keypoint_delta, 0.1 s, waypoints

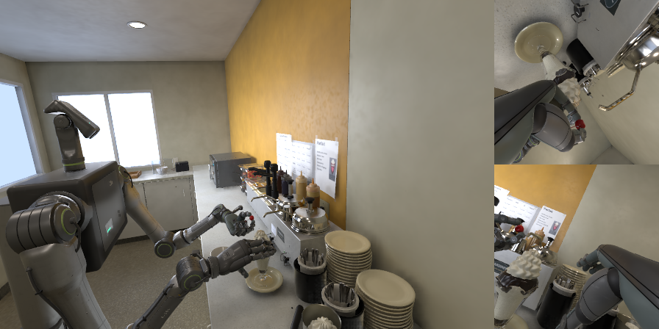R 3 499 739, 63 64 44, 66 -74 14, 114, tips 18 -13 147, 25 124 148, 5 125 149, -15 125 145, -33 123 122. L -12 431 936, 45 -62 -64, -35 -78 51, 6, tips 18 -39 148, 19 -73 149, 8 -52 81, -12 -48 73, -25 -48 66. Camera 712, -1 20 98, 100 6 0

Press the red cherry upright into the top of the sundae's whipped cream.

Rt500500500i500500500r500500500 L486490486533517511520507513t500496499i500504499m500500500r500500500l501500501
